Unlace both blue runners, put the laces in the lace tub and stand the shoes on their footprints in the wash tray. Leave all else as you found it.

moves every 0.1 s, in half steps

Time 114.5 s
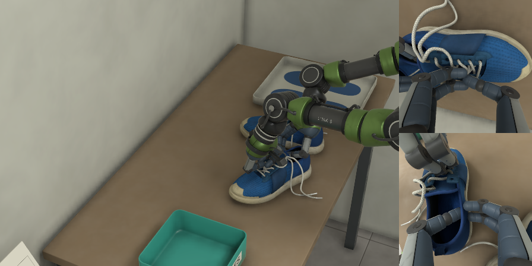C537 R557794614442574467452500587000t500490629i512505629m488509631e652708627 L541790599510592539420531449000t500504627i512494629m488499627e612710533

L500490491
L501488487t500487490i500512493
L501486482
L504488479
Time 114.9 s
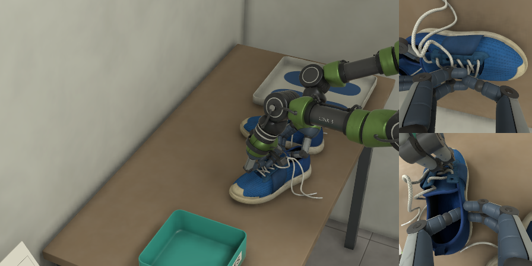C537 R557794614442574467451500587000t500490629i512505629m488509631e652708628 L541789598510592539420531449000t500503626i512495630m488499627e613710531

L506488473
L507488473t500488491
L506490480
hold
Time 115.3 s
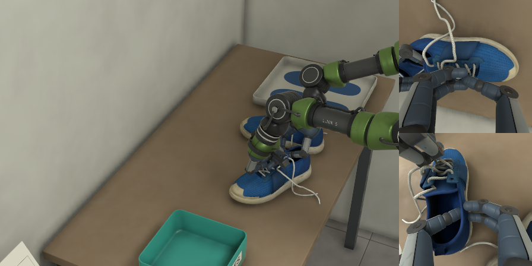C537 R557794614442574467451500587000t500490629i512505629m488509631e652708628 L542787594510592539420531449000t500502626i512495630m488499628e616711529

Lt500488491m500508495
Li500510494
Lt500489492m500509495
L500500500
